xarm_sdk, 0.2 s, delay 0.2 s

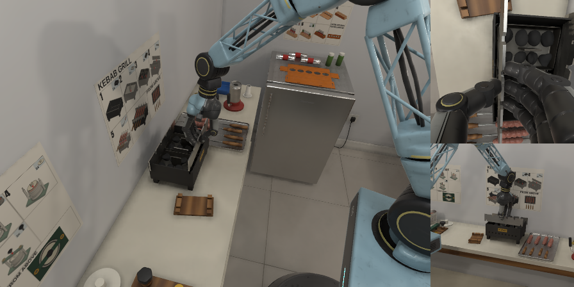R 715 -140 1032, 9 12 -99, 97 22 12, 0, tips 0 -12 175, 30 10 178, 0 10 178, -30 10 177. Base. Camera 350 505 1658, 31 -68 -66, -89 -45 4
arm.set_servo_cartesian([714.8, -139.7, 1032.0, 173.0, -5.7, 103.7])
arm.set_gripper_position(0)
arm.move_thumb(0.0, -11.5, 175.2)
arm.move_index(30.3, 9.6, 177.5)
arm.move_middle(0.0, 9.9, 177.5)
arm.move_ring(-30.3, 9.7, 177.4)
base.move(0.0, 0.0, 0.0)

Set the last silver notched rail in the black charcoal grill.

arm.set_servo_cartesian([715.2, -140.5, 1018.3, 172.3, -5.6, 103.7])
arm.move_thumb(0.0, 10.4, 163.2)
arm.move_index(30.3, -1.7, 172.4)
arm.move_middle(0.0, -0.7, 172.4)
arm.move_ring(-30.3, -0.7, 172.2)
base.move(-0.2, 0.0, 0.0)
